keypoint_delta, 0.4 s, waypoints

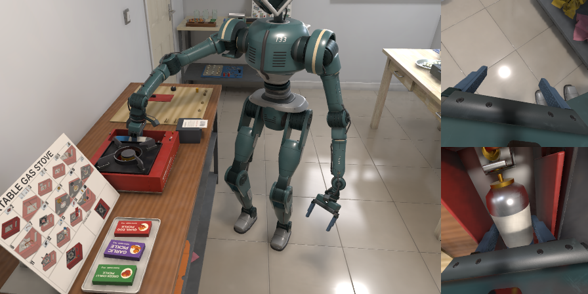R -376 773 1266, -17 99 2, -9 0 -100, 67. L 454 1150 1160, -41 84 -34, -61 2 79, 110. Base. Camera 1618, 0 53 85, 100 1 0

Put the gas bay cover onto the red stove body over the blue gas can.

R500468500500500500500500500 L500500500 B500500500
